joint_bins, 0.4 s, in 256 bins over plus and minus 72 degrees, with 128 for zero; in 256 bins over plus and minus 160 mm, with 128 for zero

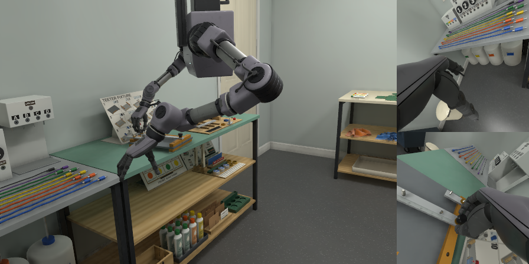R joints -40 76 110 93 -27 -47, 316 -452 75, 0 -1 -100, 69 73 -1, 28, tips 14 25 124, 22 68 125, 5 69 125, -11 40 66, -27 38 59. L joints -47 62 130 7 -43 56, 321 389 133, 0 0 -100, -100 0 0, 96, tips 15 12 123, 26 -105 124, 5 -106 125, -16 -106 122, -40 -102 103. Torso joints 638. Base. Camera 284 1428 541, -16 -95 -26, -98 17 -4

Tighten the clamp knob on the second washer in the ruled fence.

167 101 109 127 52 68 73 128 128 128 128 128 128 128 128 128 128 128 128 128 128 128 128 128 128 128 128 128 255 128 128 128 128 128 128 128 128 128 128 128 128 128 128 128 128 128 128 128
